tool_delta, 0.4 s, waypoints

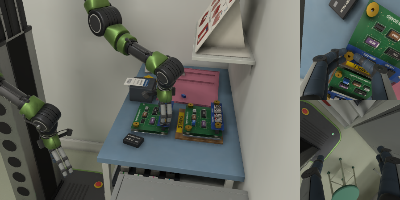R -332 781 815, 23 96 -17, 59 -28 -75, 126, tips 0 -75 146, 12 74 147, -12 74 147. L 62 630 919, 2 100 -8, -19 9 98, 16, tips 0 17 145, 12 -16 146, -12 -16 146. Base. Camera 1503, 1 51 86, 100 -2 0

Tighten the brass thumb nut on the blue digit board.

R500500500i500500500m500500500 L500500500500499497501t500501500i500499500m500498500 B500500500
